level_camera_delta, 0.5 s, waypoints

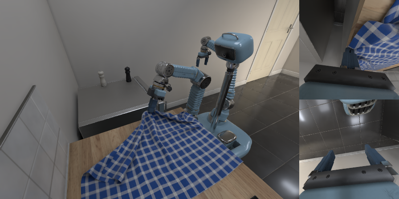R 504 474 1328, 0 100 0, -91 0 -41, 94. L -11 448 580, -34 89 -30, 47 -11 -88, 3. Camera 1405, -2 55 83, 100 4 0

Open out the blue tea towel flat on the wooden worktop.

R500500500500500500500 L499510503505501496503
